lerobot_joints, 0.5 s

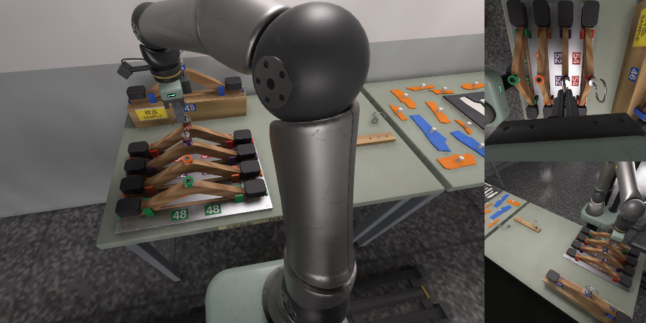R joints -15 18 16 89 -5 74 -65, 489 230 237, 0 0 -100, 99 10 0, 4. Torso joints 422. Base. Camera 7 138 626, 61 -10 -79, -16 -99 0
{"j1.pos": -15.0, "j2.pos": 17.7, "j3.pos": 15.6, "j4.pos": 89.0, "j5.pos": -5.0, "j6.pos": 74.1, "j7.pos": -64.6, "grip.pos": 3, "t1.pos": 421.9, "forward.pos": 0.0, "left.pos": 0.0, "turn_left.pos": 0.0}

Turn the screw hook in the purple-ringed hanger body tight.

{"j1.pos": -16.2, "j2.pos": 17.8, "j3.pos": 14.2, "j4.pos": 89.6, "j5.pos": -4.7, "j6.pos": 73.3, "j7.pos": -55.7, "grip.pos": 0, "t1.pos": 421.8, "forward.pos": 0.0, "left.pos": 0.1, "turn_left.pos": 0.0}
